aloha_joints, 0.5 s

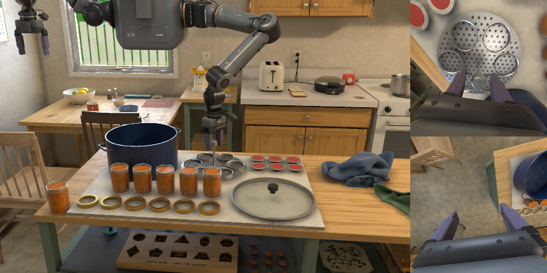R joints -3 127 11 129 -69 32 139, 346 -393 486, 0 0 -100, 0 100 0, 94. L joints 80 61 -123 112 -52 -19 10, 339 335 116, -1 0 -100, 82 -58 0, 52. Torso joints 710. Base. Camera 1730 491 665, -93 -13 -34, -14 99 0
[1.397, 1.069, -2.141, 1.951, -0.915, -0.324, 0.178, 0.56, -0.051, 2.215, 0.186, 2.245, -1.212, 0.557, 2.428, 1.00, 0.710, 0.000, 0.000, 0.000]

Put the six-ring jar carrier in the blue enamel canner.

[1.374, 1.054, -2.143, 1.926, -0.891, -0.328, 0.166, 0.19, -0.051, 2.214, 0.186, 2.245, -1.211, 0.557, 2.428, 1.00, 0.710, 0.000, 0.000, 0.000]
